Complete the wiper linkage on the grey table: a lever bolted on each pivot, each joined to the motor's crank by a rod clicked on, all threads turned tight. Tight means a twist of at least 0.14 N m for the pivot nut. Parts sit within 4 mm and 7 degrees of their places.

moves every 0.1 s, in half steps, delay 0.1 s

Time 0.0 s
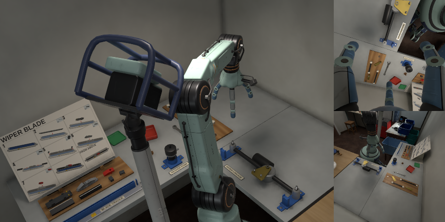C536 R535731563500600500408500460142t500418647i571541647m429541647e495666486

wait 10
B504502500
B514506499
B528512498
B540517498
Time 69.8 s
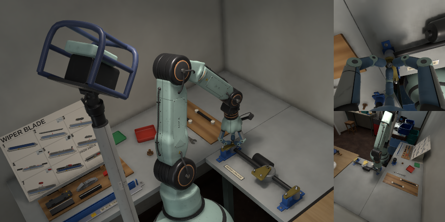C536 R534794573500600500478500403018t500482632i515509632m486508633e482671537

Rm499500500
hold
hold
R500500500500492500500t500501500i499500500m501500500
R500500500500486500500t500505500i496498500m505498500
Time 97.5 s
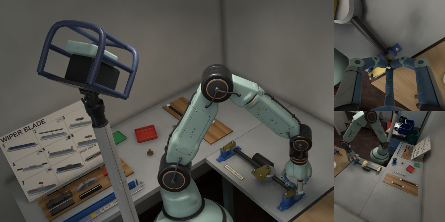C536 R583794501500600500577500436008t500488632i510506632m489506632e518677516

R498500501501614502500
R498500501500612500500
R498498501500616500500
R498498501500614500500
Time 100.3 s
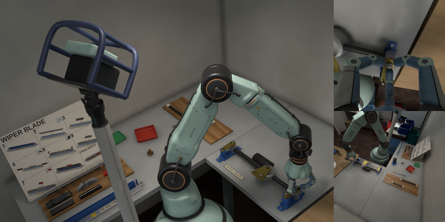C536 R583794501501600500545500411020t500482632i516509632m485509633e517677516

R500500500500386500500
R500498500498388501500
R500500500498386501500
R500500500500388500500
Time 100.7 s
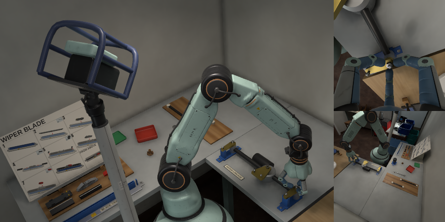C536 R583794501500600500597500477020t500482632i516509632m485509633e517677516

R500500500500388500500
R500500500499388498500
R500500500499388498500
R500500500498396501500t500505500i496498500m504497500
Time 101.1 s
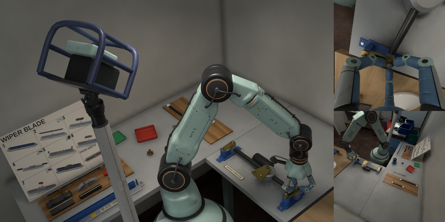C536 R583794501501600500581499559020t500482632i516509632m485509633e517677516

R500500500498436501500
R500500500500480500500i496498500m504498500
Rt500504500i496498500m505498500
R500500500500508500500t500499500i496498500m501500500
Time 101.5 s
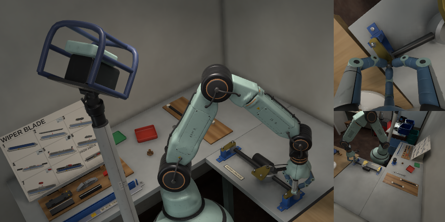C536 R583794501500600500543500590012t500486632i513507632m488507633e517677516

R500500500500544500500i496498500
R500500500500584500500t500504497i495497496m506496495
R500502500500600500500t500512492i485492487m516490486
R500502500502604499500t500518487i478488477m524486476
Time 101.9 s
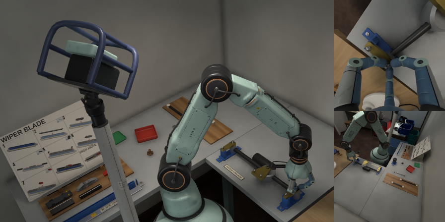C536 R583794501500600500570500572010t500486632i510505633m489507633e517677516

R500500500502606499500t500519486i477487475m526486474
R499500498502606501500
R499500498502604501500i477485475
R499500498500606500500t500517486
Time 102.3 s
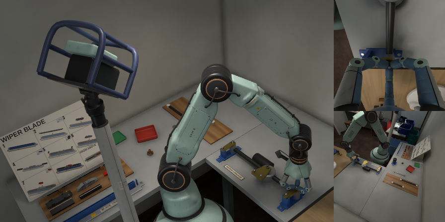C536 R583794501500600500600500501007t500489631i509506632m489506632e517677516

R499500498500604500500
R499500498502604499500
R499500498502604499500
R499500498501604502500
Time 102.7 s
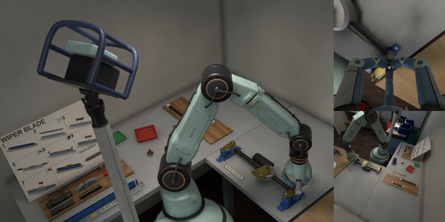C536 R583794501501600500569500428007t500489631i509506632m489506633e517677516

R498500499501604502500
R498500499502604499500
R498500499502604499500
R498500501500604500500
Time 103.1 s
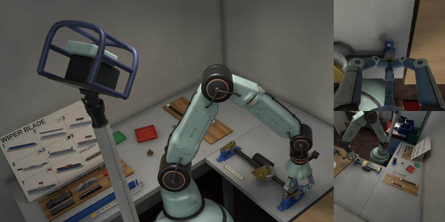C536 R584794501500600500497500400007t500489631i509506632m489506633e518677516

R498500501500604500500m527487473
R498500501500600500500
R498500501500582500500
R498500501500558500500
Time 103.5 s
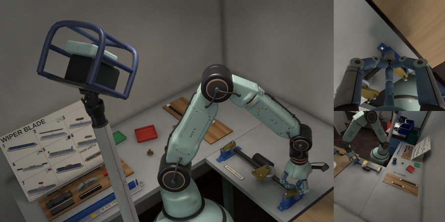C536 R584794501501600500427500431007t500489631i510506632m489506633e518677516

R498502501502542499500
R498502501502528499500t500514490i480488482m521489481
R500502500500516500500t500505497i491496495m508495495
Rt500499500i499501500m498500500
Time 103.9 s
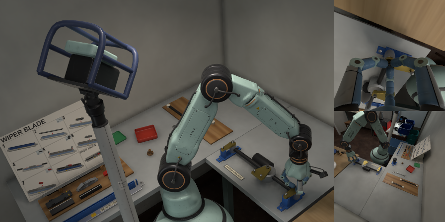C536 R583794501501600500409501460008t500488632i512505633m491508633e517676516

Rt500497500i501502500m496501500
Rt500495500i503504500m494502500
R500502500501500502500t500494500i505505499m493502499
Rt500496500m495501499
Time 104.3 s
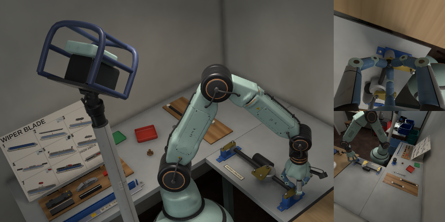C536 R583794501501600500408501462013t500485632i513507633m488508633e517677516

R500500500500500500500i502502500m498500500
Ri500500501
R500500500500496500500i499499500
R500500500500474500500
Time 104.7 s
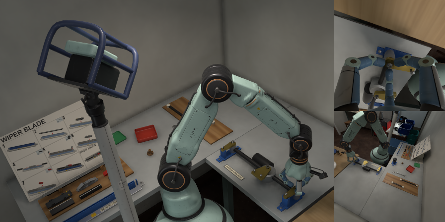C536 R583794501500600500407500462022t500481632i516510633m483509633e518677516

R500500500500454500500t500505501i496497500m505497500
R500500500500466500500t500505500m501500499
R502500499500488500500t500505500i496498500
R501500498t500505500i495497500
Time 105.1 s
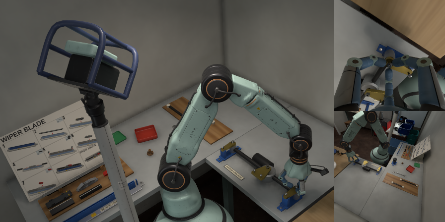C536 R583794501500600500418500442017t500485633i514508633m483508634e518677516

Ri500500499
Rt500499499i499499499
R500502500500504500500t500506494i490494492m513494492
R500502500500512500500t500514488i480489482m522488482
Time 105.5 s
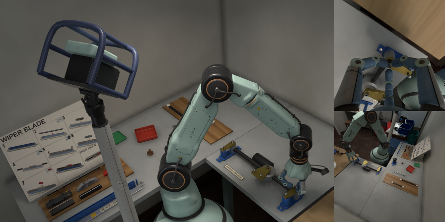C536 R583794501500600500419500441015t500487633i512507633m482509633e518677516

R500500500500520500500t500517487i478487479m526486478
R498500501500524500500t500517486i476486476m520489482
R498500501500524500500m519489483
R500500500500522500500
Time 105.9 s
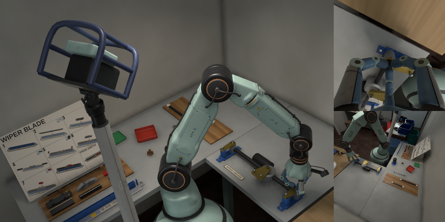C536 R583794501500600500412500452009t500488631i511506632m489506629e518677516

R499502498500518500500t500518485i475486474
R499502498500516500500
R499502498500516500500
hold
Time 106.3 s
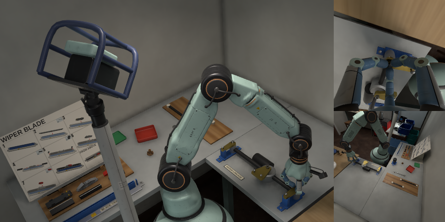C536 R583794501501600500407500464009t500488632i512506633m490507630e517677516

hold
Rt500514489i479490481m514490487
Rt500505497i492496495m505496496
Rt500499500i501500500m499500500
Rt500497500i503502500m497502500
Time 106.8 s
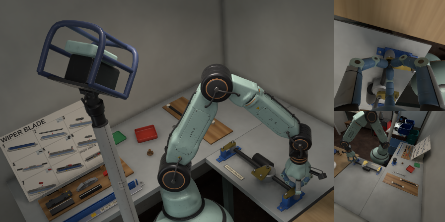C536 R583794501501600500405501468009t500488632i512505633m490507630e517677516

Rt500495500i505503500m496503500
Rm497502500
Rt500497500m499500500
Rt500498500
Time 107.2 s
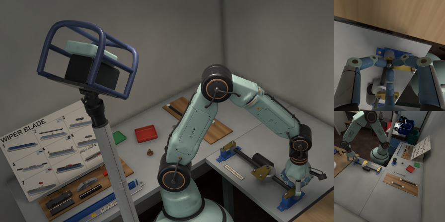C536 R583794501501600500405500469017t500483632i516507632m486509630e517677516

Ri501501500
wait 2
R499480502
R496460507t500494500i505503500m495503501
R485452527500492500500i504503500m494503502
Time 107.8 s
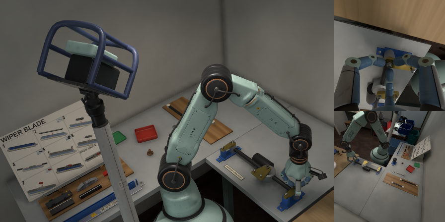C536 R583792501501600500405500468020t500482632i517508633m486509630e516676516

R474454549501480502500i503503500m494503502
R460458573501464502500m496502502
R450466590500450500500
R443472603500438500500
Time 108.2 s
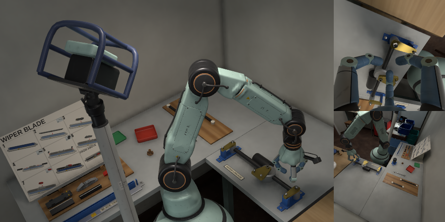C536 R578782511500600500411500455031t500476632i521511633m480512632e506672521

R442480605501430502500
R442484607502424501500
R440488608502420501500
R442492605501420502500
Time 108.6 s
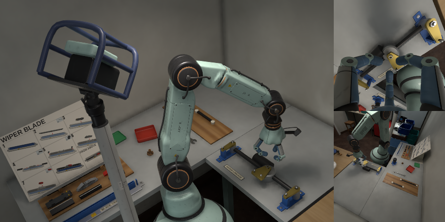C536 R565777534501600499445500416032t500476632i521512633m479512632e491669527

R444496600501420502500
R446498600502418501500
R448500597502420501500
R447502595502420501500
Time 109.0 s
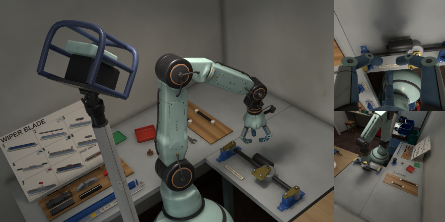C536 R553776557501600499504499400032t500476632i521512633m479512632e483669531

R448504597502418501500
R448506597502418499500
R448508597502418499500
R446510600501418502500
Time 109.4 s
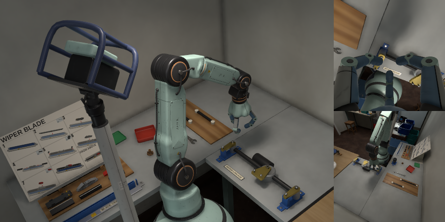C536 R542777578501600499561499420032t500476632i521512633m479512632e481670534

R446512600501418502500
R446514600502420501500
R443518603502418501500
R440524608501420502500
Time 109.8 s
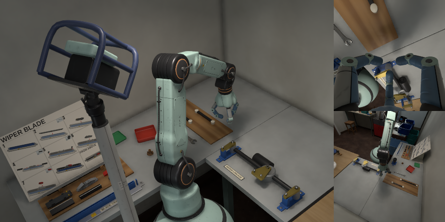C536 R530779599501600499596499470032t500476632i521512633m479512632e481673542

R442530607501424502500
R447534602502432501500
R451536592502440501500
R458536576502452501500
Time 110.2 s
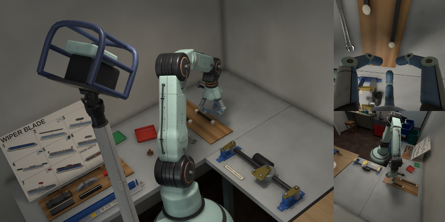C536 R518784622501600499596500527032t500476632i521512633m479512632e482680555

R467536561502464501500
R475530546502474499500
R484524531502484499500
R494514514502492501500
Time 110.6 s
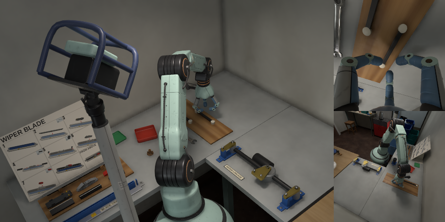C536 R510792636501600499584500554032t500476632i521512633m479512632e482687565

hold
R500500500
R500500500500500500500
R501504502
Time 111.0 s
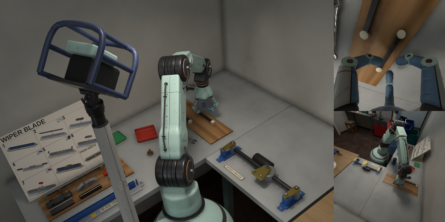C536 R509793638500600500582500557032t500476632i521512633m479512632e483689567

R501516504
R501530504
R501538504500498500500
R501538502
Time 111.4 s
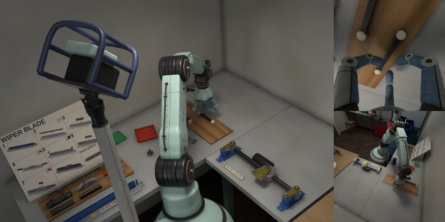C536 R510797639500600500582500557032t500476632i521512633m479512632e483690569

R500532500
R499522498
R500512500
hold
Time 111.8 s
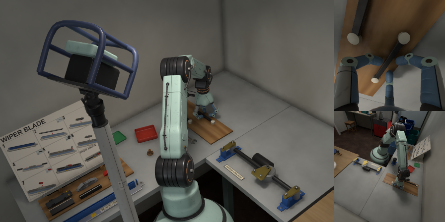C536 R510804639500600500582500557032t500476632i521512633m479512632e484693571

hold
Rt500506500i496498500m504497500
hold
Ri496498500m504497500
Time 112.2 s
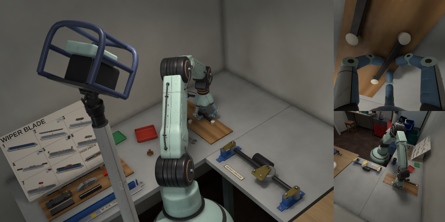C536 R510804639500600500582500557028t500479632i520511633m481511633e484693571

Rt500503500i496498500m504497500
Rt500503500i496498500m504498500
Ri496498500m504498500
Rt500498500i495497500m504498500
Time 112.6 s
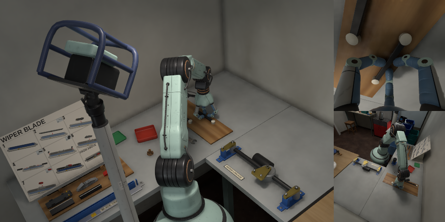C536 R510804639500600500582500558018t500483632i515509633m485509633e484693571

Rm499500500
Ri495497499
Ri495497499
Ri495497500m499500500
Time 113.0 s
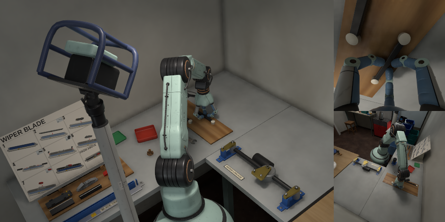C536 R510804639500600500582500557016t500480632i511507633m486508633e484693571

Ri496497500
Ri495497500
Rt500505498i495496495m506497496
Rt500513493i486491486m516491488
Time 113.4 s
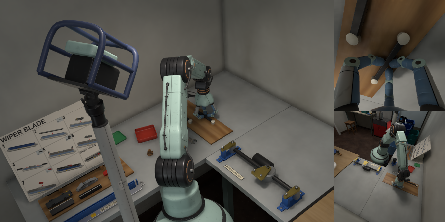C536 R510804639500600500582500557014t500480633i507505634m485508633e484693571

Rt500520487i479487475m523487479
Rt500520486i479485474m520488481
Rt500521485i478484474m520487480
Ri480484476
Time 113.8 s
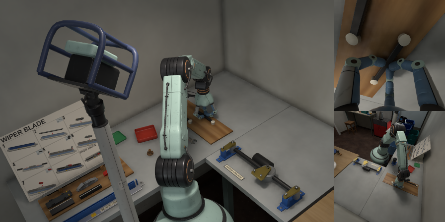C536 R510804639500600500582500558007t500482632i503506630m491506630e484693571

hold
Ri480484476m521487479
R500496500
R501482498
R504464493
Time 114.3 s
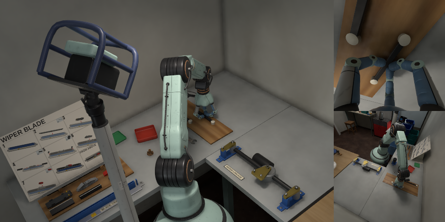C536 R510804639500600500582500558007t500483633i503506631m491506630e484693571

R509450479
R514442467
R523442446
R534444426
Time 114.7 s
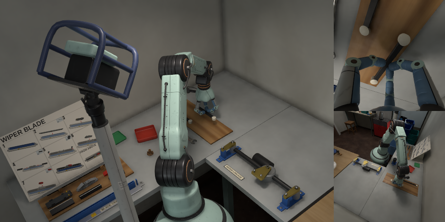C536 R511794634500600500582500558007t500483633i503506631m491506630e483687565

R540450412
R544456403
R547464398
R548470396
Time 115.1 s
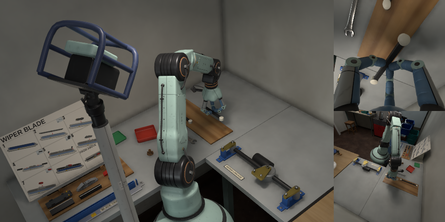C536 R520783616500600501582499558007t500483633i503506631m491506630e481677550

R550476393
R550482393
R549486391
R549488391498498499500
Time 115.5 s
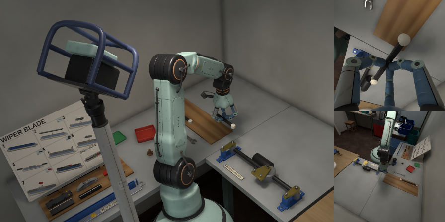C536 R530777593500600501582500558007t500483633i503506631m491506630e479671537

R550492393
R550496393
R551500391
R551502391
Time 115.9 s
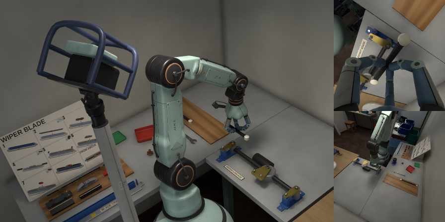C536 R540775569500600501581499558007t500483633i503506631m491506630e477668530

R552504393
R551506391
R551510391
R549516391
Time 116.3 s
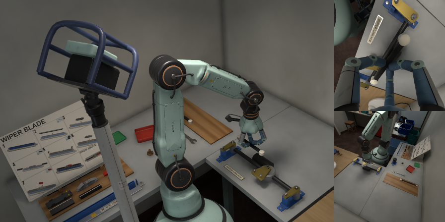C536 R551776545500600501581499558007t500483633i503506631m491506630e479668527

R545520401
R542522410
R535522424
R529522438
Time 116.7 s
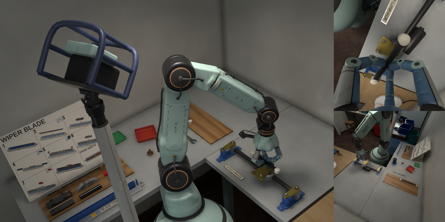C536 R560780523500600501581500558007t500483633i503506631m492506630e489668524

R523520454
R514516469498500499500
R508510483
hold
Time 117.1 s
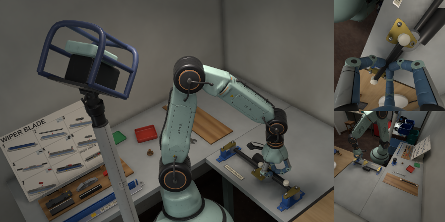C536 R565784513500600501581500558007t500483633i503506631m492506630e496669522

hold
hold
R496504485
R493510473502500499500
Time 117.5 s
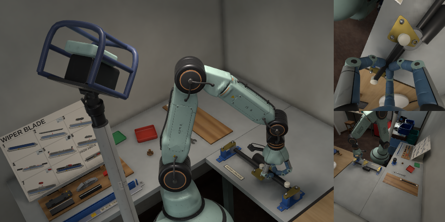C536 R565784512500600500581500558007t500483633i503506631m492506630e497669522

R494520477504498499500
R496528486
R498528494
R500522500
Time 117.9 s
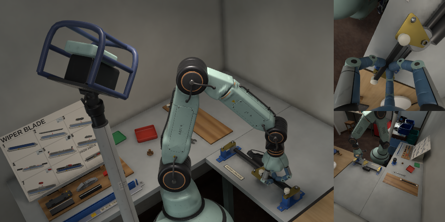C536 R564788508501600502581498559007t500483633i503506631m492506630e499670520

R500516500
R500514500
R500514500
R502518499
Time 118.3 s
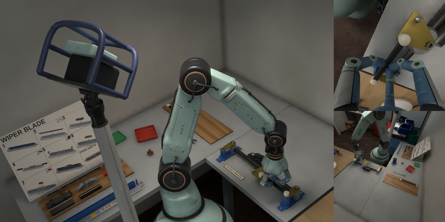C536 R564791508501600502581498559007t500483632i503506631m491506630e501670520

R502522499
R502524499
hold
R502522499502500499500t500520486
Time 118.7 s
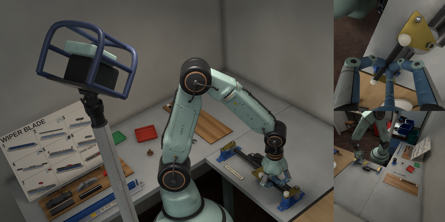C536 R564792508501600501581498559007t500483631i503506630m491506630e502671520

hold
hold
R502512499
R502504499
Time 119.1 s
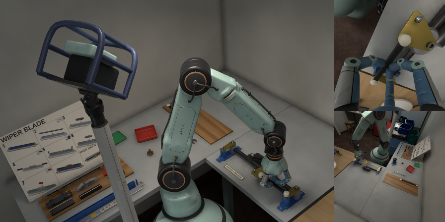C536 R564792508502600502581498559007t500483631i503506630m491506630e502670520

R502498499
R502494499
R502494499
Rt500520485i480484475
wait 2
